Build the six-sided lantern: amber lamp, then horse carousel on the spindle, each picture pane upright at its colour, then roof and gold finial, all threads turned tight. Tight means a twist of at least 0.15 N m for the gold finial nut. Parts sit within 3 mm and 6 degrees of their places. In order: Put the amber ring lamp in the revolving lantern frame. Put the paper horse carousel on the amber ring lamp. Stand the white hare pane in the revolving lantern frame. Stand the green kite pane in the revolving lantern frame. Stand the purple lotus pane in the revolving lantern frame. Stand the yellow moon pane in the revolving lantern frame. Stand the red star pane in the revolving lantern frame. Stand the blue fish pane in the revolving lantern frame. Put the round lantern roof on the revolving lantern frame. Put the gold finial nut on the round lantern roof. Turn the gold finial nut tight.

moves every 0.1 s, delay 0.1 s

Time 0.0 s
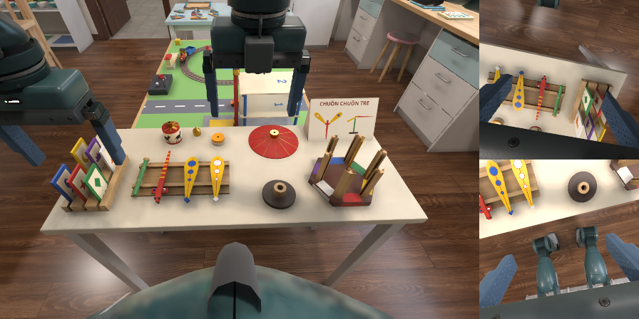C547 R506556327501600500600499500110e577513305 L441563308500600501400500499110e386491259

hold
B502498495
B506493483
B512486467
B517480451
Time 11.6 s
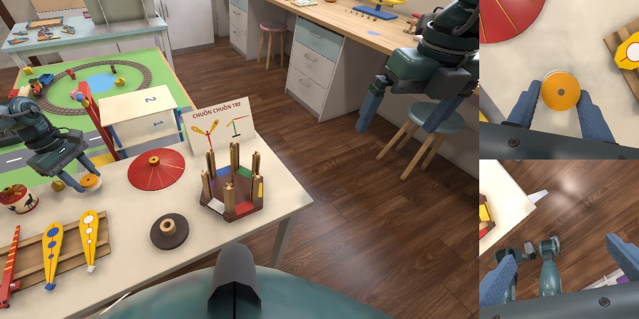C547 R569566327500600500600500500110e622527276 L405619345527596491469500405044e380536281

L553463499500496500500
L554463499500495499500
L554464499499495499500e511480510
L554464499499496500500e515478513
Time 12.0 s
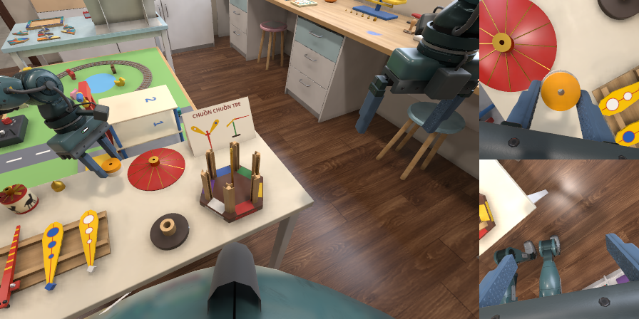C547 R569567327500600500600500500110e621527276 L427604344528596493475501403044e383528283

L555465500500496500500e517479514
L557466500500496500500e520480515
L558470499500495499500e524481518
L559476499500495499500e528482519
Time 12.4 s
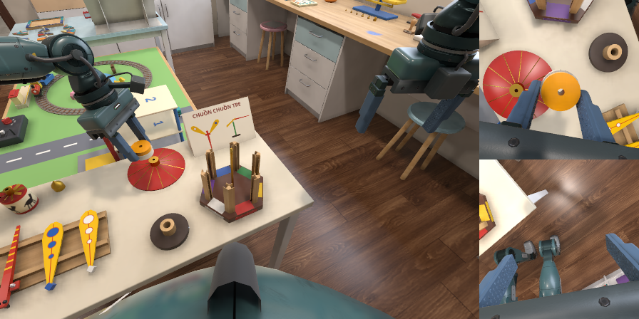C547 R569566327500600500600500500110e621527276 L450589343527596494481500402044e391519290

L562481499500496500500
L563489499500496500500
L562493499500496499500
L557498499500496499500
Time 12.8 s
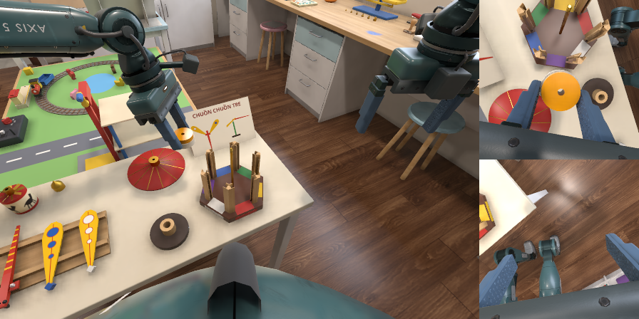C547 R569566327500600500600500500110e621527276 L473583343527596496486500401044e403515297

L546499499500497500500
L531500499501498500500e523495508
L517500500e513496504
L506500500500499499500e505498501
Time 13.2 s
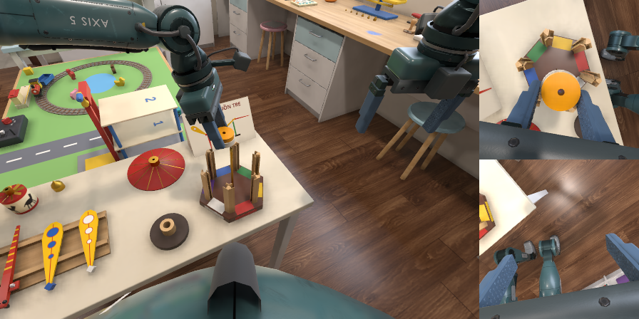C547 R569566327500600500600500500110e621527276 L493582342528596498491500400044e417512303

Le501500500
hold
hold
hold
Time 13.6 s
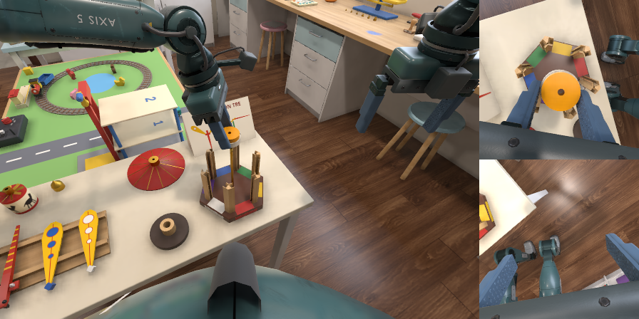C547 R569566327500600500600500500110e621527276 L494582342529596497492500400044e418512303

L501504498
L502507497501500501500
L501509497
L501508499
L500510500
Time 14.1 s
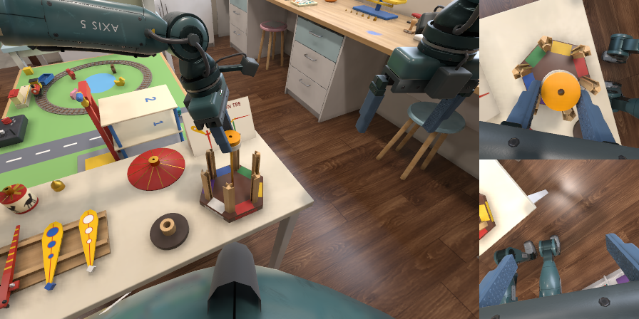C547 R569566327500600500600500500110e621527276 L495585341528596498492501400044e418513304

L500513500
L500519499
L500526499
L500536500
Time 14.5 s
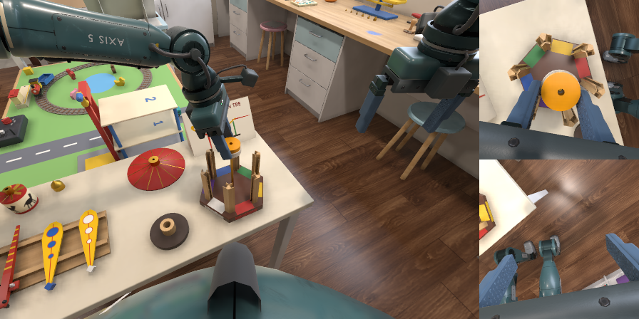C547 R569566327500600500600500500110e621527276 L495591341528596498492501400044e419517305

L500543500
L500543500
L500540500e507518506
L500532500
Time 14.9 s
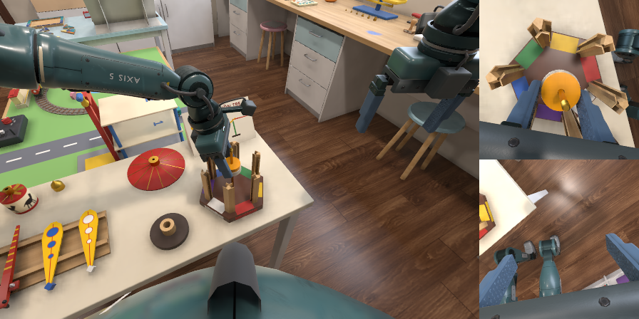C547 R569566327500600500600500500110e621527276 L495609341528596498492500400044e421526308

L499523500
L500514499
L500507500
hold
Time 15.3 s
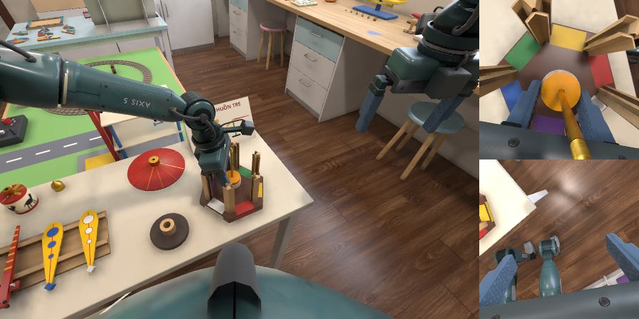C547 R569566327500600500600500500110e621527276 L495617341528596498492501400044e423529309

hold
hold
L500500500500500500510
L500500500500500500507
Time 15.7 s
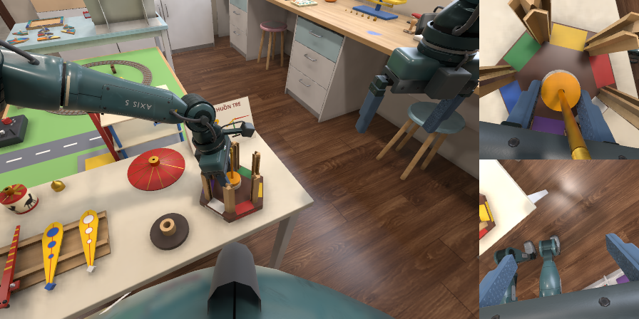C547 R569566327500600500600500500110e621527276 L495618341528596498492501400044e423530309

hold
hold
L500495500
L500487500
L500471500
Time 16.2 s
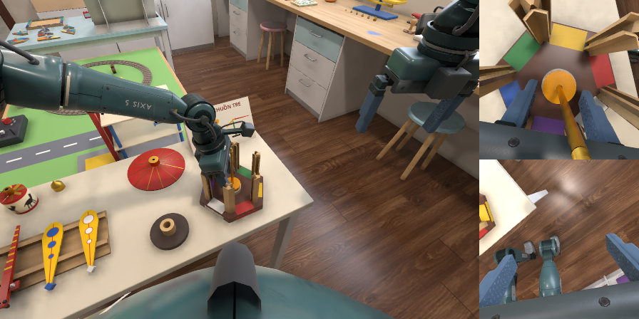C547 R569566327500600500600500500110e621527276 L495617341528596498492501400051e422528309

L500455500
L500443500
L500437501e494467489
L493445500
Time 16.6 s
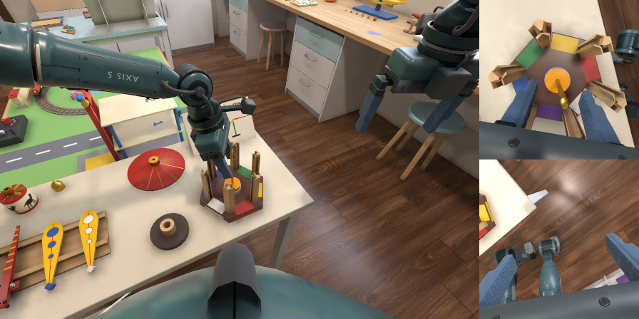C547 R569566327500600500600500500110e621527276 L495597341528596499492501400051e419517305

L481458499499500502500
L463477498499500503500
L447495497500500503500
L436507496500500504500
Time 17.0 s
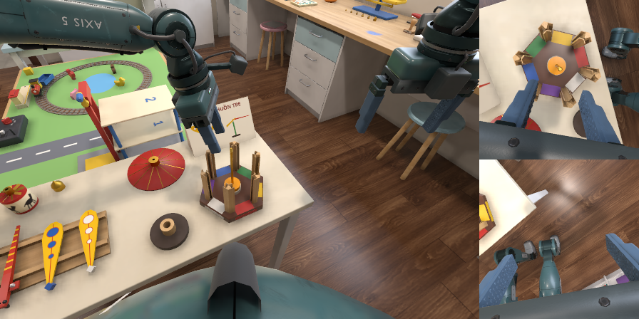C547 R569566327500600500600500500110e621527276 L484582340525597498492500400051e408512299

L433512495500500504500e459505475
L432513496500500504500e462507474
L433514496500500504500e465508473
L432514496500500505500e466513472
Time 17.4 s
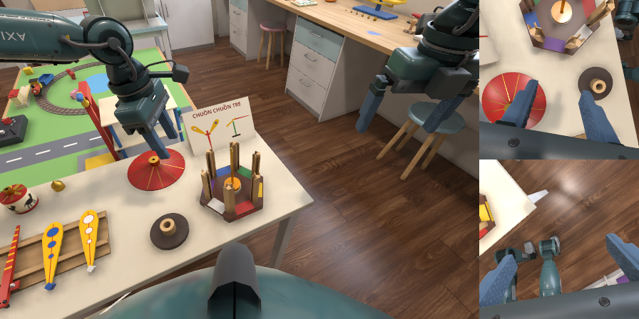C547 R569566327500600500600500500110e621527276 L456587339520598499492500400051e391515288

L433514495500500505500e467520471
L432514495500500505500
L433513496500500504500
L433513496500500504500e478519472
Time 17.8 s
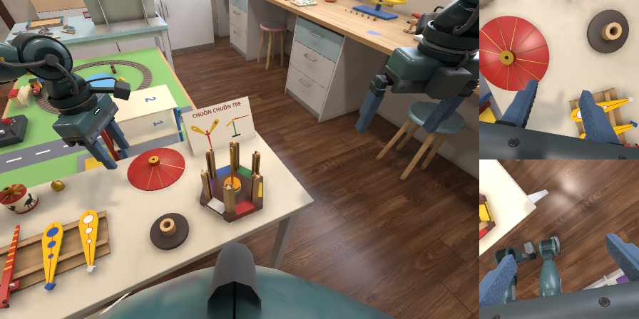C547 R569566327500600500600500500110e621527276 L428592337514599499492500400051e378522275

L433514495500500504500e481519473
L433513496500500505500
L433513496500500505500
L433513496500500505500
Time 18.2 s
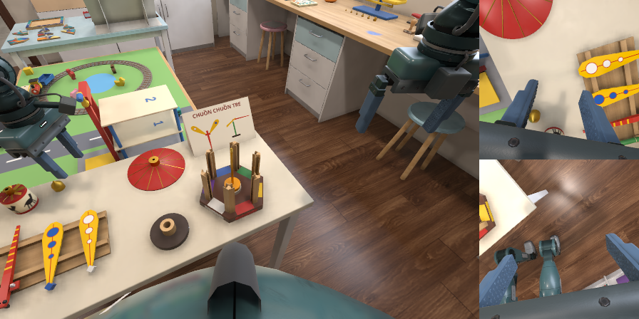C547 R569566327500600500600500500110e621527276 L403597336510600499492500400051e373528267

L432513495500500504500
L434512496501500504500
L438512496501500504500
L449510497500500504500
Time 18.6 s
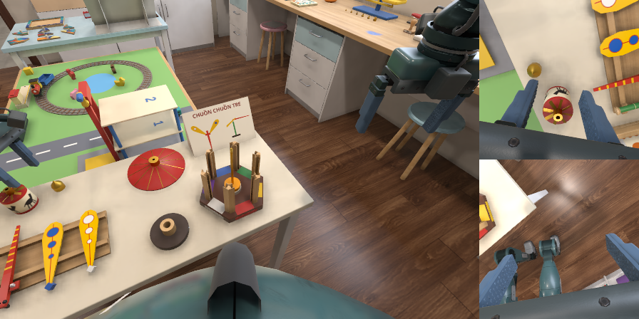C547 R569566327500600500600500500110e621527276 L375603335504600500492500400051e370532261

L464507498500500503500
L479504500
hold
hold
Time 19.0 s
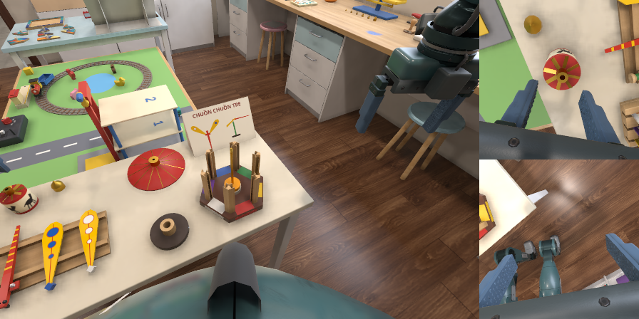C547 R569566327500600500600500500110e621527276 L358606334501600500492500400051e369534261

hold
hold
L504507499500500500478
L508515498
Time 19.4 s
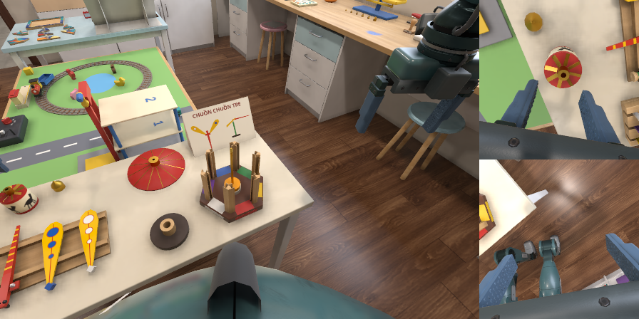C547 R569566327500600500600500500110e621527276 L358606334500600500492500400051e369534261

L508522497
L506522498
L503514499
L501505500
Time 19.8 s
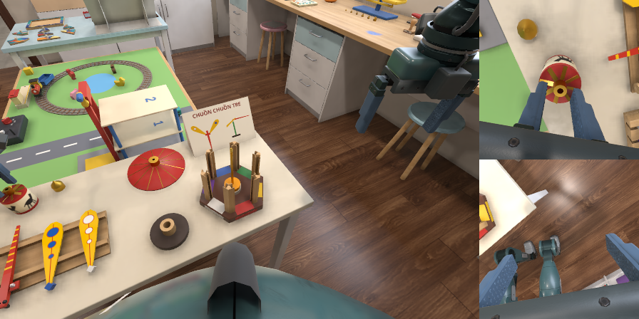C547 R569566327500600500600500500110e621527276 L361615333500600500492500400029e370536262

hold
hold
L500500500500500501483
hold
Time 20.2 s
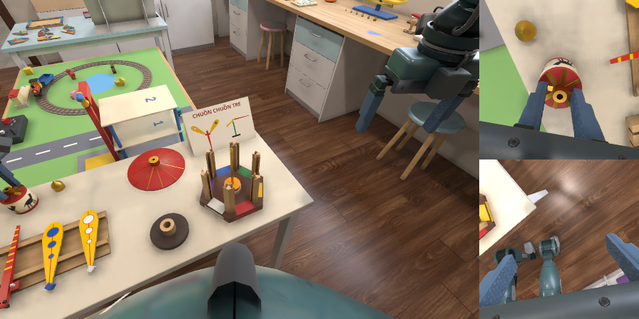C547 R569566327500600500600500500110e621527276 L361615333500600500492500400024e370536262

L500500500500500500500
hold
L500498500
L502491500500500500497
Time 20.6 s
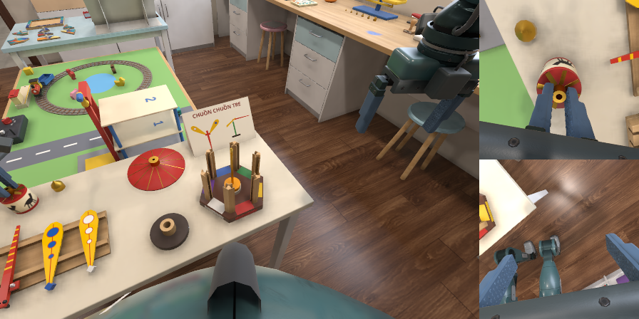C547 R569566327500600500600500500110e621527276 L361615333500600500492500400015e370536262

L505482500
L520471502500498500500
L536464503500497500500
L550464504500497500500
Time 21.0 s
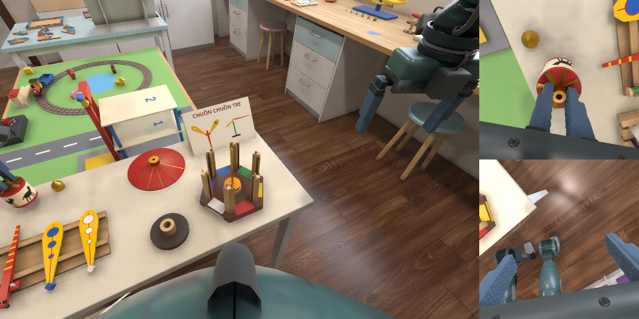C547 R569566327500600500600500500110e621527276 L369604333500600500494500400015e369534260

L557468504500497500500e503488506
L561471505500497500500e506486513
L561472504499496500500e508485516
L562472505500496499500e510485519
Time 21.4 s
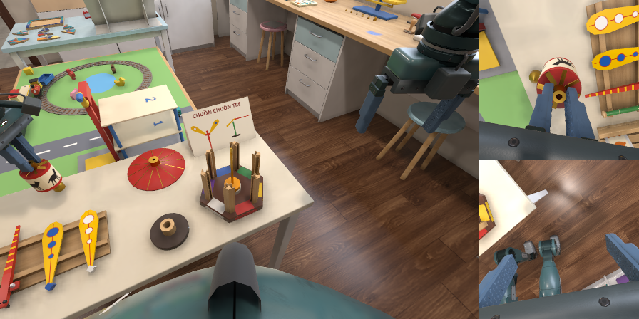C547 R569566327500600500600500500110e621527276 L394591335499600500499500400015e371529264

L562472505500497499500e513484523
L562472505500497499500e516482525
L562473504500496500500e520480528
L563472504500496500500e525478530
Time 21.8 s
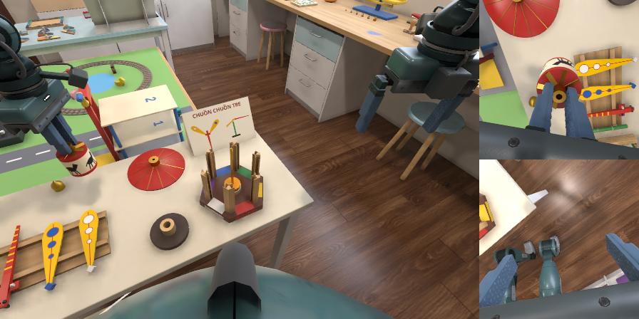C547 R569566327500600500600500500110e621527276 L420580336499600501504501400015e378521274

L562473505500497499500
L563476505500497499500
L564479505500497499500
L565484505500496500500e541481530
